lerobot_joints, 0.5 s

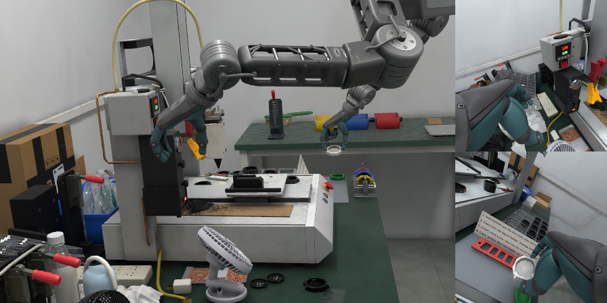R joints 18 61 -75 100 3 -20 62, 362 -254 142, -3 7 -100, 91 42 0, 33, tips 15 14 124, 16 80 125, 6 44 65, -10 41 57. L joints -40 30 63 94 78 -66 -17, 230 690 367, 16 -29 -94, -88 -48 0, 60, tips 15 -9 125, 21 -84 125, 5 -84 125, -13 -85 122. Torso joints 622. Base. Camera -530 1502 629, 60 -76 -24, -79 -61 -7
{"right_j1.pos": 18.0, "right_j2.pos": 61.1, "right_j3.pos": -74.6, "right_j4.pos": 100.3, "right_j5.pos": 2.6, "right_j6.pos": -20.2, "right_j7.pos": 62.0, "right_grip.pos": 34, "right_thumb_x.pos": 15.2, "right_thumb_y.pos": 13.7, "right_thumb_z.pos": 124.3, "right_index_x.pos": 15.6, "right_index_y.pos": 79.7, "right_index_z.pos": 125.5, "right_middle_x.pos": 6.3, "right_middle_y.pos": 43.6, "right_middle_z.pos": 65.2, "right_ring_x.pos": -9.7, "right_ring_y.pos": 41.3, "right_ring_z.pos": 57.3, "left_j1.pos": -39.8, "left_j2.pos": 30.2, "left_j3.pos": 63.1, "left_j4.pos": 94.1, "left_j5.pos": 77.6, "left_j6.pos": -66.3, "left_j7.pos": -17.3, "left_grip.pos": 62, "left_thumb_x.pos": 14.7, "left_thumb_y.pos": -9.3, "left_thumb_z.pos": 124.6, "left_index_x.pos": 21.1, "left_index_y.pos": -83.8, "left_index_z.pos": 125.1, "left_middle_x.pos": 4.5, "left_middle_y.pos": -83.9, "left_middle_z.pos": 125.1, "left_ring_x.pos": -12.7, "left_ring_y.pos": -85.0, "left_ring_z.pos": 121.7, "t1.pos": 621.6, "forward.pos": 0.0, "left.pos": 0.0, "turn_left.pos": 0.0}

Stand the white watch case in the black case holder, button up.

{"right_j1.pos": 21.5, "right_j2.pos": 59.7, "right_j3.pos": -71.8, "right_j4.pos": 116.0, "right_j5.pos": -3.0, "right_j6.pos": -54.2, "right_j7.pos": 54.8, "right_grip.pos": 19, "right_thumb_x.pos": 16.0, "right_thumb_y.pos": 25.7, "right_thumb_z.pos": 123.1, "right_index_x.pos": 16.4, "right_index_y.pos": 67.8, "right_index_z.pos": 124.3, "right_middle_x.pos": 6.3, "right_middle_y.pos": 44.6, "right_middle_z.pos": 63.2, "right_ring_x.pos": -9.7, "right_ring_y.pos": 42.3, "right_ring_z.pos": 56.2, "left_j1.pos": -39.8, "left_j2.pos": 30.1, "left_j3.pos": 63.1, "left_j4.pos": 94.2, "left_j5.pos": 77.6, "left_j6.pos": -66.3, "left_j7.pos": -17.3, "left_grip.pos": 62, "left_thumb_x.pos": 15.0, "left_thumb_y.pos": -9.4, "left_thumb_z.pos": 124.6, "left_index_x.pos": 21.1, "left_index_y.pos": -84.0, "left_index_z.pos": 125.1, "left_middle_x.pos": 4.5, "left_middle_y.pos": -84.1, "left_middle_z.pos": 125.1, "left_ring_x.pos": -12.8, "left_ring_y.pos": -85.3, "left_ring_z.pos": 121.7, "t1.pos": 621.6, "forward.pos": -0.1, "left.pos": 0.2, "turn_left.pos": 0.0}
